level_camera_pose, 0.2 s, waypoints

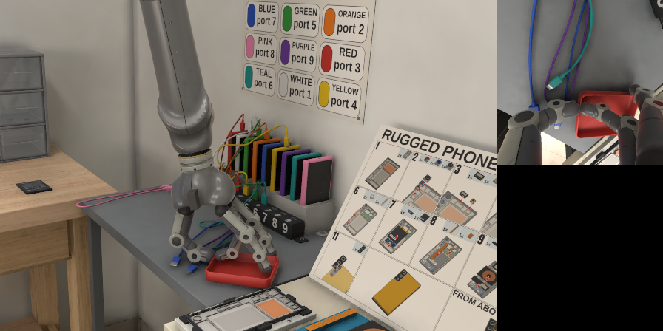R -41 460 932, 21 98 -4, 96 -21 -17, 0, tips 0 -13 158, 30 95 176, 0 9 160, -30 95 176. Base. Camera 473, 1 29 96, 100 -4 0
R490615483521598496596479483000t500500500i500500500m500500500r500500500 B500500500

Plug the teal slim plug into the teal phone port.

R493615483521598499598479497000t500505498m500491495
